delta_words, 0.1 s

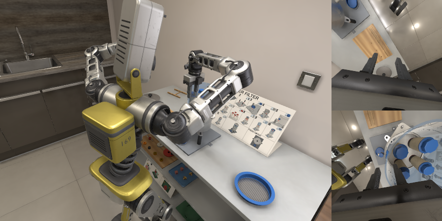R 158 448 896, 0 100 0, 79 0 61, 36. L -120 415 1072, 1 100 -1, -99 1 14, 50. Base. Camera 767, 1 53 85, 100 -3 0

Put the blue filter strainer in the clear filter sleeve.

R up 32 near 1 L right 0 B500500500
